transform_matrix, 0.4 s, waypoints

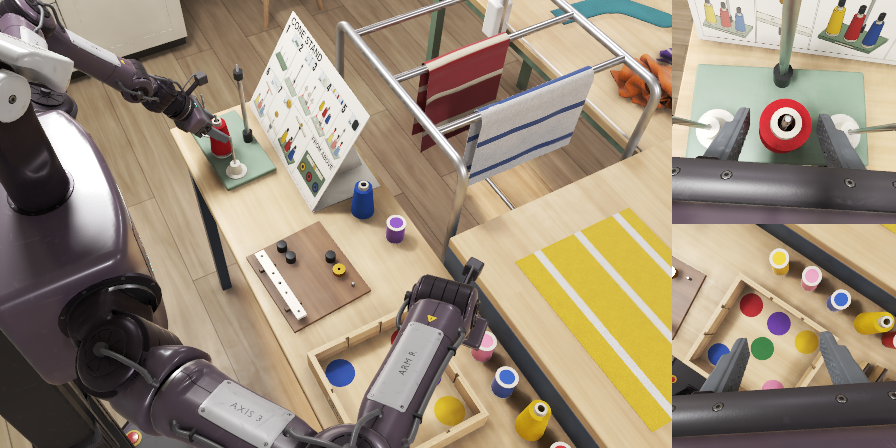R 545 -261 300, 32 25 -92, 61 -80 0, 68. L 434 560 97, 58 -1 -81, -1 -100 1, 64. Base. Camera 126 -639 1327, 28 52 -81, 88 -48 0
right matrix: 0.730 0.606 0.316 0.545 0.553 -0.796 0.246 -0.261 0.400 -0.005 -0.916 0.300; gripper: 0.068
left matrix: 0.813 -0.007 0.582 0.434 -0.003 -1.000 -0.009 0.560 0.582 0.005 -0.813 0.097; gripper: 0.064
base: 0.000 0.000 0.000

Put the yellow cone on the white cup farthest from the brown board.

right matrix: 0.870 0.057 0.490 0.612 0.051 -0.998 0.026 -0.329 0.491 0.002 -0.871 0.227
